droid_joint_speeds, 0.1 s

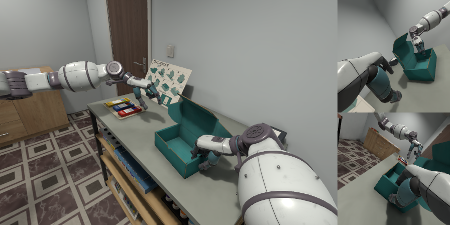R joints 78 41 -61 78 112 -70 -72, 749 -150 49, -1 23 -97, -6 97 23, 0, tips 24 45 153, 24 74 155, 9 57 79. L joints 66 51 -43 92 103 -45 -43, 792 212 149, 25 -40 -88, -49 73 -47, 42, tips 22 -15 153, 22 -102 154, 8 -54 93. Torso joints 498. Base. Camera 346 -378 509, 61 63 -48, 74 -67 5

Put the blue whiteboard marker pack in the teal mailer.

[0.01, 0.00, 0.00, 0.02, -0.01, 0.00, 0.03, 0.98, 0.000, -0.012, 0.000, 0.006, 0.013, -0.001, 0.000, 0.000, 0.000, 0.13, 0.36, -0.30, 0.40, -1.56, 0.24, 2.17, 0.67, -0.010, 0.051, 0.000, 0.000, -0.043, -0.005, 0.005, 0.001, 0.012, 0.001, 0.000, 0.000, 0.00]
